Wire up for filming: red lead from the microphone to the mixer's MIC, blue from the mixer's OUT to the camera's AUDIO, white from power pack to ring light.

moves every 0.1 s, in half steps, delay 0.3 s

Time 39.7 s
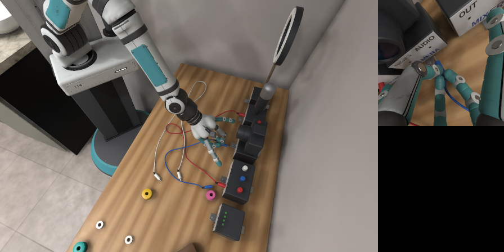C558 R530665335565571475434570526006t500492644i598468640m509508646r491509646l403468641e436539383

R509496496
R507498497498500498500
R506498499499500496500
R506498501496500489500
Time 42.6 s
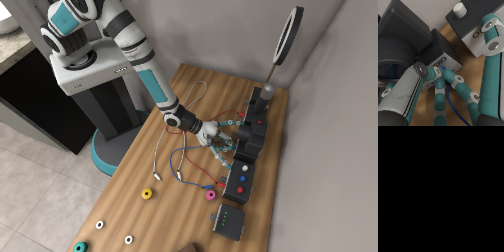C558 R539664332586543472464589526000t500496642i592470644m508506645r493506645l410471645e442549377

R496492501t500485504i509497495m503510501r496509501l483495490
R495488503t500482504i513495492m506512502r494512502l483495489
R491486504i516494489m506512502r493512502l487496491
R489482506i514495489m505511502r496507501l490497492
R487478505r498503500
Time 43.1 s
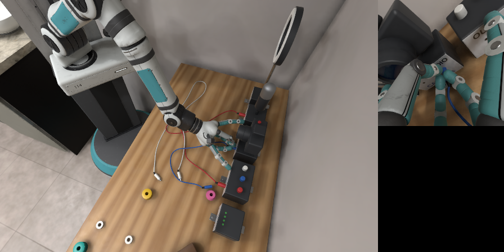C558 R539664332586543472464590526010t500487645i597469641m509510645r492510645l400467639e442549377

R482478506t500499500m501501500
R478478507m499498500
R476482507
R478486507
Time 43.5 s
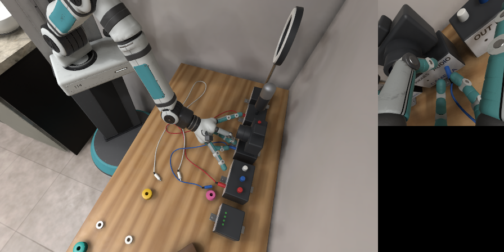C558 R538661333586543472464590526031t500478646i611464631m514521647r486519646l389464630e440546378

R482490506
R487492505
hold
R496498501
